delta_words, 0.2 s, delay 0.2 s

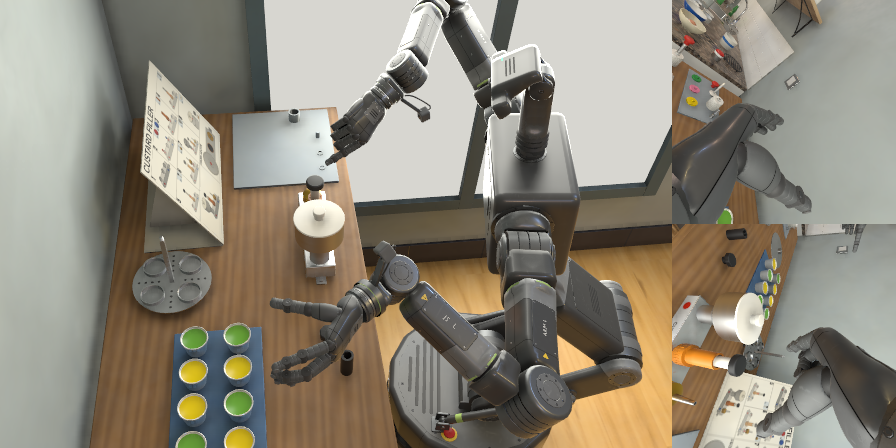R 14 1020 1180, -72 68 14, -21 -2 -98, 72, tips 15 -13 123, 15 104 124, 6 44 74, -10 40 66, -22 39 60. L -74 903 600, -100 -2 -9, -9 -3 100, 96, tips 15 12 123, 21 -106 124, 4 -106 125, -13 -107 122, -28 -104 102. Base. Camera 1302, 1 73 68, 100 -1 0

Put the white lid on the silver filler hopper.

done
